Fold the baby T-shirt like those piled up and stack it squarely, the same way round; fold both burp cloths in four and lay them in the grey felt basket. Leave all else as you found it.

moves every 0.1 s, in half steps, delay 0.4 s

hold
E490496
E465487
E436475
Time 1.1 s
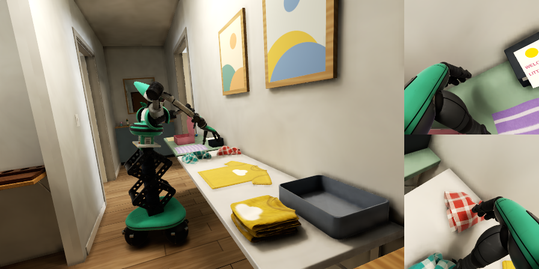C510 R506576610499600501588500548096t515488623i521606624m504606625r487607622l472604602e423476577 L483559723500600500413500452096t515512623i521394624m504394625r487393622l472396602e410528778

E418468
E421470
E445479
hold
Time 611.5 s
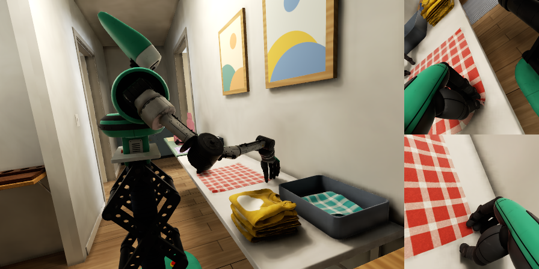C510 R570600479498600497545503589031t515524624i521570626m504570625r488570622l472572609e500541403 L485599523500600500462500593000t515459625i521447626m505451627r487453622l472451609e413524592

Rm501500500
Ri499500500
R500492500
R500474500
R500460500498500499500i500499500
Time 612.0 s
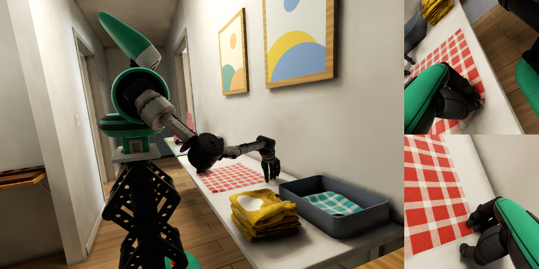C510 R570601478498600497545503589031t515524624i521570625m504569625r488570622l472572609e500541403 L485599523500600500462500593000t515459625i521447626m505451627r487453622l472451609e413524592

R498456499m499500500
R490464499498498499500
R482474498500492500500
R468482494502484501500
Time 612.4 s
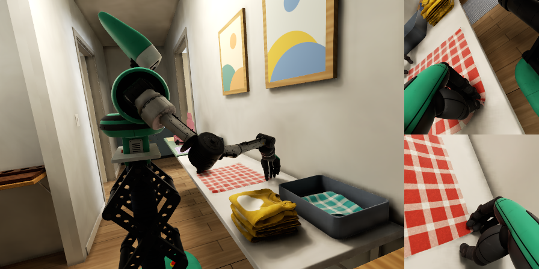C510 R570597478498600497545504589031t515524624i520570626m505569625r488570622l472572609e500541402 L485599523500600500462500593000t515459625i521447626m505451627r487453622l472451609e413524592

R459484489502478501500
R448488485502472501500
R438492484504466501500
R442496483504468501500
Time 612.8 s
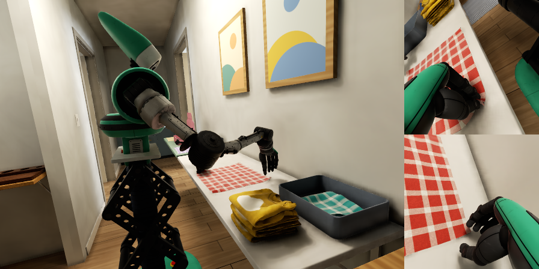C510 R567590478499600496541504591030t515524624i521569625m504569625r488570622l472572609e501539399 L485599523500600500462500593000t515459625i521447626m505451627r487453622l472451609e413524592

R452498486502474501500
R471498493502484501500
hold
R498500499
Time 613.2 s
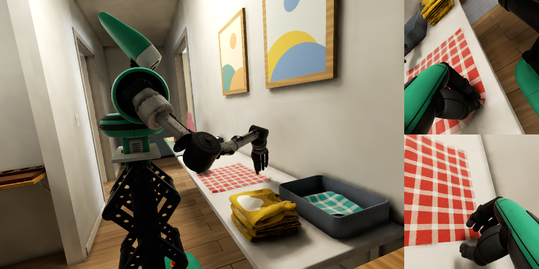C510 R556588475500600498520502598030t515524624i521569625m504569625r488570622l472572609e497539391 L485599523500600500462500593000t515459625i521447626m505451627r487453622l472451609e413524592

hold
R500500500
hold
hold
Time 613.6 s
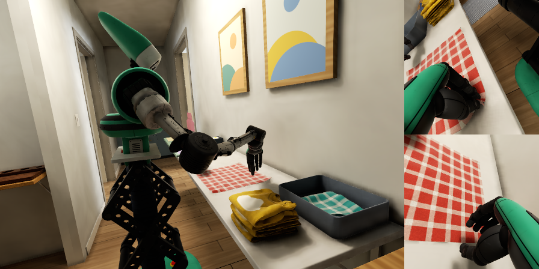C510 R551587473501600499511501599030t515524624i521569625m504569625r488570622l472572609e495538387 L485599523500600500462500593000t515459625i521447626m505451627r487453622l472451609e413524592

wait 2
R484500497500494500500t500496500i500504500m500504500r500504500l500504500
R466500493500488500500
R449500489500482500500t500497500
R437500486499476502500
R430502483499476502500
R430504483501478503500
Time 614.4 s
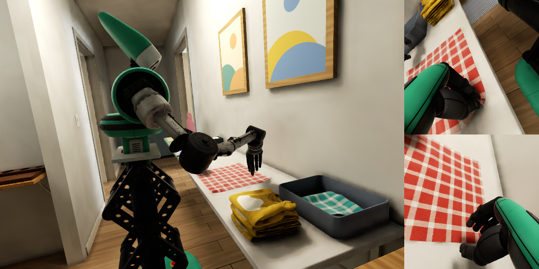C510 R549587473500600499509501600032t515523624i521570626m504570625r488571622l472573609e494538387 L485599523500600500462500593000t515459625i521447626m505451627r487453622l472451609e413524592

R432504484501480503500
R432504482499480502500
R432508482499482502500
R432512482501484503500
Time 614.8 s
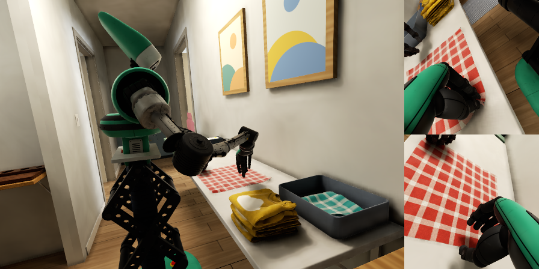C510 R537588470500600499493501600038t515520624i521573626m504573625r488574622l472576609e490537381 L485599523500600500462500593000t515459625i521447626m505451627r487453622l472451609e413524592

R434518483502484501500
R436522483502486501500
R448518485501490503500
R463514490501494503500
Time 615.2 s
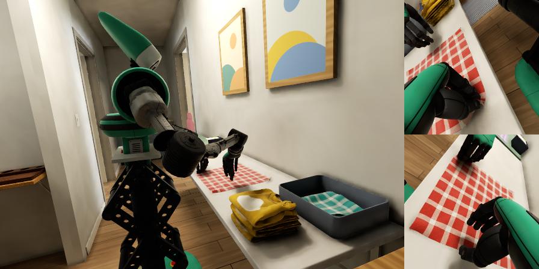C510 R522589467500600500479500598038t515520624i521573626m504573625r488574622l472576609e485534374 L485599523500600500462500593000t515459625i521447626m505451627r487453622l472451609e413524592

R481508494
R494502498500498500500
hold
hold
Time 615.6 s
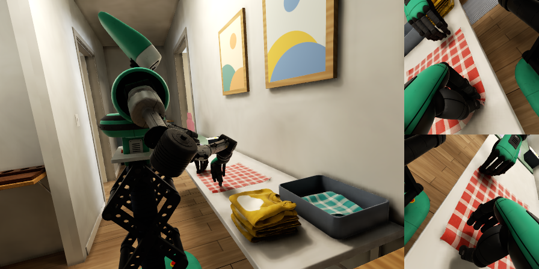C510 R508593463500600501469499595038t515520624i521573626m504573625r488574622l472576609e480531368 L485599523500600500462500593000t515459625i521447626m505451627r487453622l472451609e413524592

hold
hold
hold
hold
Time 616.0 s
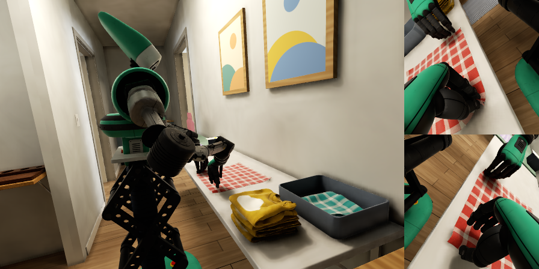C510 R506594463499600501468498595038t515520624i521573626m504573625r488574622l472576609e480531367 L485599523500600500462500593000t515459625i521447626m505451627r487453622l472451609e413524592

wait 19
R496504499
R494508498
R492512497
R493516496
R493518496
R496518499
R498514499
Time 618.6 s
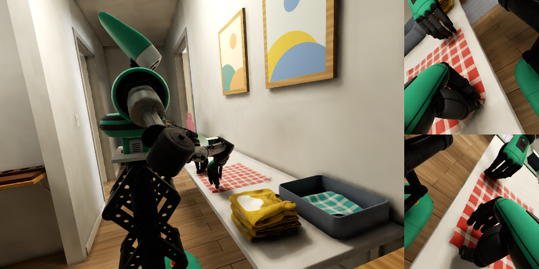C510 R505595462499600501468498595038t515520624i521573626m504573625r488574622l472576609e479531367 L485599523500600500462500593000t515459625i521447626m505451627r487453622l472451609e413524592

R500510500
R500506500
hold
hold
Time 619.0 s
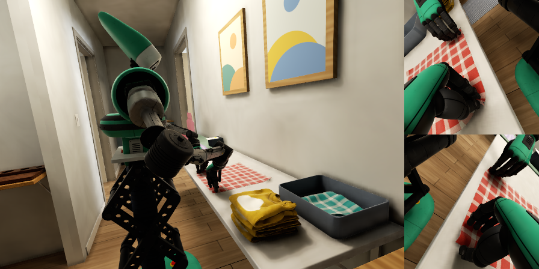C510 R504599462499600501468498595038t515520624i521573626m504573625r488574622l472576609e478532367 L485599523500600500462500593000t515459625i521447626m505451627r487453622l472451609e413524592

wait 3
R500500500
R500502500
R500504500
R500506500
R500508500
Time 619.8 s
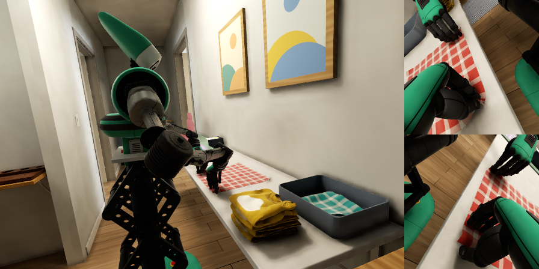C510 R504600462499600501468498595038t515520624i521573626m504573625r488574622l472576609e478532367 L485599523500600500462500593000t515459625i521447626m505451627r487453622l472451609e413524592

Ri501501500
Rm501501500
R501506498
hold
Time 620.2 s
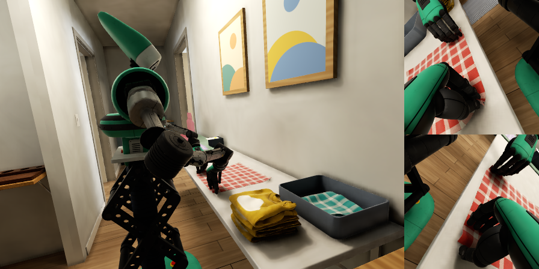C510 R504601462499600502468498595037t515520624i521573625m504573625r488574622l472576609e478533367 L485599523500600500462500593000t515459625i521447626m505451627r487453622l472451609e413524592

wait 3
Rt500502500i500499500m499498500r500497500l500497500
R497506501t500504500i500496500m499496500r500495500l500495500
R497506503m500496500r500495500l500495500
R497506503t500505500i500496500m500496500r500495500l500495500
R499506504t500505500i500496500m500496500r500495500l500495500
R499506504i500496500m500496500r500495500l500495500
R497506503t500505500i500496500m500496500r500495500l500495500
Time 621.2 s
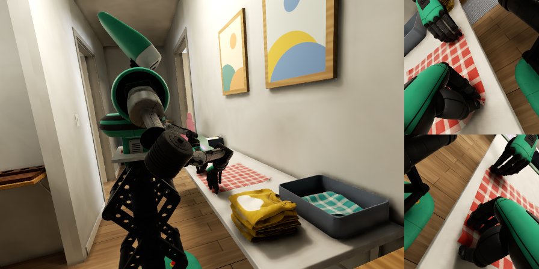C510 R504601462499600502468498595036t515520624i521572625m504572625r488571622l472573609e478533368 L485599523500600500462500593000t515459625i521447626m505451627r487453622l472451609e413524592

R497506503t500506500i500496500m500496500r500495500l500495500
R497506503t500506500i500496500m500496500r500495500l500495500
R497506503t500507499i500496500m500495500r500495500l500495500
R496506505t500508499i500496500m500495500r500495500l500495500
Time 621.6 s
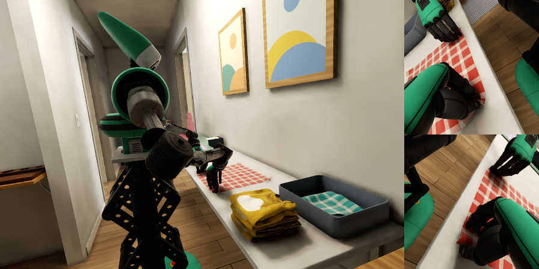C510 R504601463499600501468499595029t515523625i521567625m504567625r488565622l472567609e478534368 L485599523500600500462500593000t515459625i521447626m505451627r487453622l472451609e413524592

R498506506t500508499i500496500m500495500r500495500l500495500
R499506504t500505500i500496500m500495500r500494500l500495500
Rt500504500i500496500m500495500r500494500l500494500
Rt500505500i500496500m500495500r500494500l501494500
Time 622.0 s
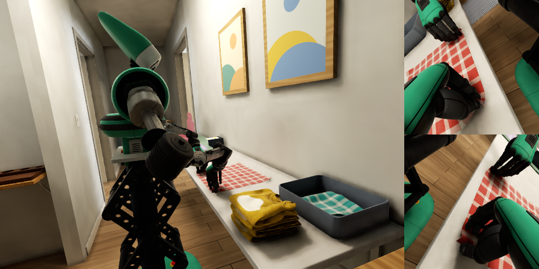C510 R503600464499600501468499595021t515526625i521563625m504561625r488558622l472561609e478534369 L485599523500600500462500593000t515459625i521447626m505451627r487453622l472451609e413524592

Rt500506500i500496500m500495500r500495500l501495500
Rt500506500i500496500m500495500
Rt500507500i500495500m500494500
Rt500508499i500495500
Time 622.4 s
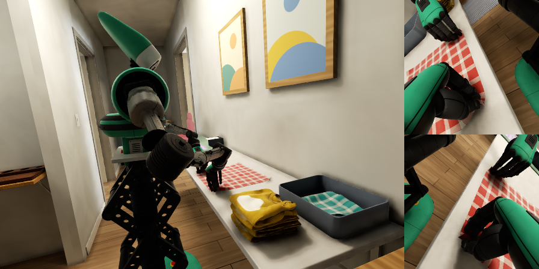C510 R503601465499600501468498595009t515532624i521558625m504555625r488552622l472554609e478535369 L485599523500600500462500593000t515459625i521447626m505451627r487453622l472451609e413524592

Rt500510499i500494499m500499499
Rt500507498i500496499m500497499
Rt502522492i499490496m501493497
Rt504535484i498483492m501488495
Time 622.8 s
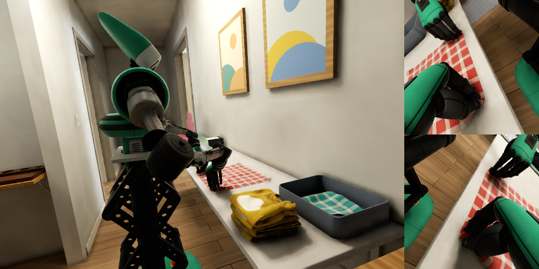C510 R503600465499600502468498595002t515535625i521554626m504551626r488547622l473549609e478535369 L485599523500600500462500593000t515459625i521447626m505451627r487453622l472451609e413524592

R499506497t506543476i497478489m502487493
hold
Rt507541477
hold
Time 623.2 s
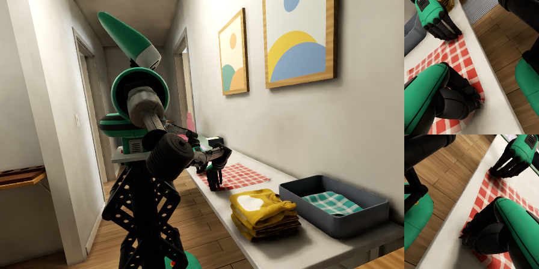C510 R503600465499600502468498595000t515538625i522551626m504550626r488547622l473549609e478535369 L485599523500600500462500593000t515459625i521447626m505451627r487453622l472451609e413524592

hold
Rm503488494
hold
Rm503487493
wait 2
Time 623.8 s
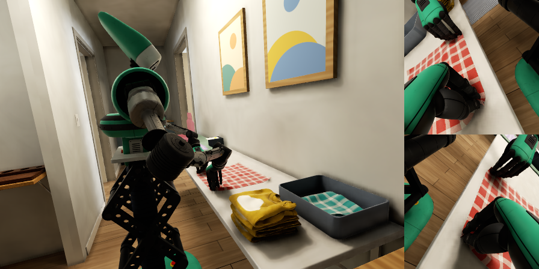C510 R503600465499600502468498595000t515542624i522552626m502548626r488547622l473549609e478534369 L485599523500600500462500593000t515459625i521447626m505451627r487453622l472451609e413524592

hold
R502498501498502499500 L503494499
R503488503496504499500 L504486499
R506474506498506499500 L506476500
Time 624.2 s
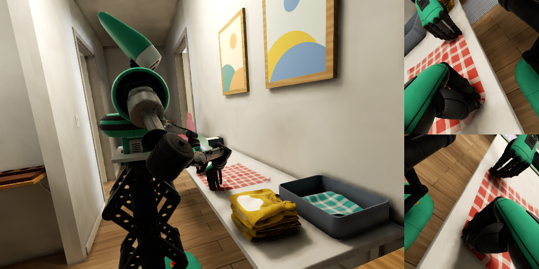C510 R503600465499600502468498595000t515542624i522552626m503549626r488547622l473549609e478534369 L485599523500600500462500593000t515459625i521447626m505451627r487453622l472451609e413524592

R508464507498506499500 L510470501
R511462506498506499500 L512466502
R513462504500506500500 L512464502
R515462505500506500500 L514464502
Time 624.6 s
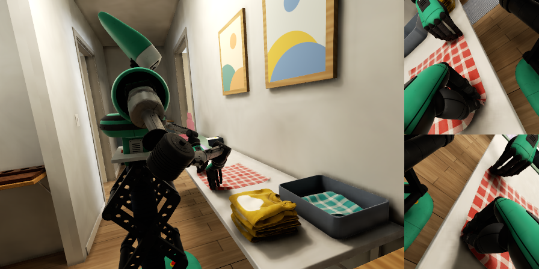C510 R503599465500600500470500595000t515542624i522552626m503549626r488547622l473549609e479534369 L485597523500600500462500593000t515459625i521447626m505451627r487453622l472451609e414524592

R517464506500504500500 L515464505
R515472505500502500500 L513470504
R513480504500502500500 L509478503
R507490504 L506488502
